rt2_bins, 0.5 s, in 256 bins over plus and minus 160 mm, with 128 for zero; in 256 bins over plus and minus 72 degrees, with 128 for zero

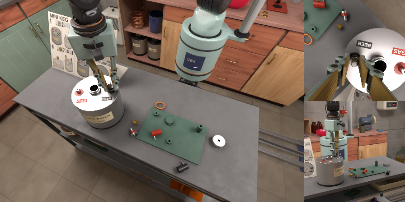R 656 -263 206, 0 0 -100, 57 -82 0, 24. Camera 960 50 671, -53 -22 -82, -40 92 1

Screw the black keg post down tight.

0 128 128 128 128 128 54 205
